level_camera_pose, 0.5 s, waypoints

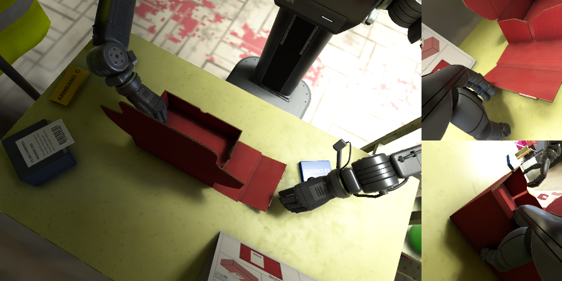R -101 707 319, -3 98 -21, 93 -6 -37, 7, tips 13 33 103, 18 53 105, 4 52 105, -10 52 101, -23 50 92. L 264 688 118, -11 99 12, 90 5 42, 44, tips 12 -11 105, 17 -67 106, 4 -68 106, -11 -68 102, -23 -70 92. Base. Camera 730, 7 94 34, 100 -8 0
R475677330497598479593494463007t500500500i500500500m500500500r500500500l500500500 L566672279489599512590505542044t500500500i500500500m500500500r500500500l500500500 B500500500

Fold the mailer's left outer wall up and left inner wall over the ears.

R475677330498598479593494463001t501512496i499488496m500494497r500499500 L567679278489598517583500555045
